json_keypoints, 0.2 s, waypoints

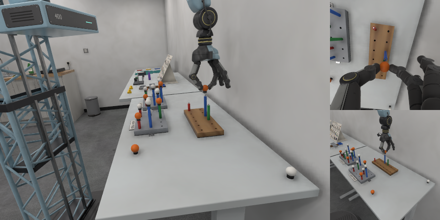R 682 157 177, 0 0 -100, 95 31 0, 20, tips 0 -24 174, 30 94 176, 0 20 177, -30 95 176. Camera 635 -721 364, -16 93 -32, 99 14 -8
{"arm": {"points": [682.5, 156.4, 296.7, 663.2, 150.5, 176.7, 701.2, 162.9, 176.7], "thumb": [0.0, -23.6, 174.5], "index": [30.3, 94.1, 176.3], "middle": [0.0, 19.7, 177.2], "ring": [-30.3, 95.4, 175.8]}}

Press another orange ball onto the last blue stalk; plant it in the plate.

{"arm": {"points": [682.1, 163.2, 294.8, 669.6, 159.9, 174.9, 693.7, 167.8, 174.8], "thumb": [0.0, 12.8, 155.0], "index": [30.3, 94.8, 176.3], "middle": [0.0, -34.7, 140.2], "ring": [-30.3, 95.0, 176.0]}}
